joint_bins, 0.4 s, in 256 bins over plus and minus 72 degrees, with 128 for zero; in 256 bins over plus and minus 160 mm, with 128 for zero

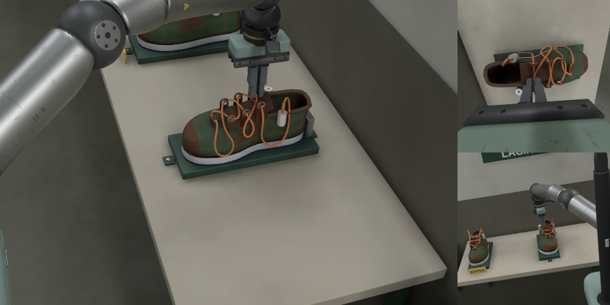R joints -39 65 -29 40 23 80 113, 659 343 152, 0 -6 -100, -100 3 0, 5. Torso joints 534. Camera 235 -607 932, 27 68 -68, 95 -32 5

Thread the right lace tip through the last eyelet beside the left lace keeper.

128 128 129 128 128 127 127 0 128
